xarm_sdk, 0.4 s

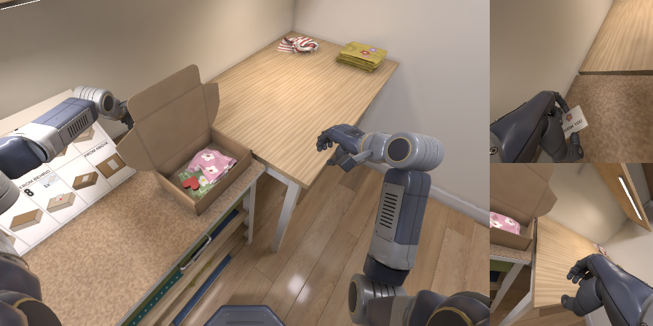R 520 -225 955, 23 9 -97, 91 34 24, 30, tips 14 24 124, 21 69 125, 4 69 126, -13 70 121, -28 72 109. L 702 366 880, 1 -7 -100, -99 -17 0, 25, tips 17 -19 107, 17 -75 108, 6 -45 62, -10 -42 56, -22 -42 51. Base. Head 0 51. Camera 110 1 1427, 63 0 -78, 0 -100 0
right.set_servo_cartesian([520.3, -224.8, 954.7, 165.8, -0.3, 110.8])
right.set_gripper_position(267)
right.move_thumb(14.5, 24.2, 124.3)
right.move_index(21.1, 69.3, 125.3)
right.move_middle(4.1, 69.5, 125.5)
right.move_ring(-12.9, 69.9, 121.4)
right.move_little(-27.5, 72.1, 109.4)
left.set_servo_cartesian([701.8, 365.7, 880.1, -179.9, -4.0, -80.2])
left.set_gripper_position(224)
left.move_thumb(16.6, -19.4, 106.7)
left.move_index(16.7, -74.6, 107.6)
left.move_middle(6.5, -44.8, 62.4)
left.move_ring(-10.4, -42.1, 55.9)
left.move_little(-22.1, -42.1, 50.8)
base.move(0.0, 0.0, 0.0)
head.move(0.0, 51.1)

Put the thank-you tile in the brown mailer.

right.set_servo_cartesian([520.3, -224.9, 954.7, 165.8, -0.3, 110.8])
right.set_gripper_position(266)
right.move_thumb(14.6, 24.0, 124.3)
right.move_index(21.1, 68.9, 125.3)
right.move_middle(4.2, 68.7, 125.5)
right.move_ring(-12.8, 70.0, 121.3)
right.move_little(-27.5, 72.3, 109.4)
left.set_servo_cartesian([685.1, 368.8, 942.3, -179.9, -3.9, -92.3])
left.set_gripper_position(88)
left.move_thumb(17.2, -25.8, 105.5)
left.move_index(17.5, -68.5, 106.3)
left.move_ring(-10.1, -41.9, 56.1)
left.move_little(-21.5, -41.7, 51.0)
base.move(0.0, -0.1, 0.0)
head.move(0.0, 50.9)
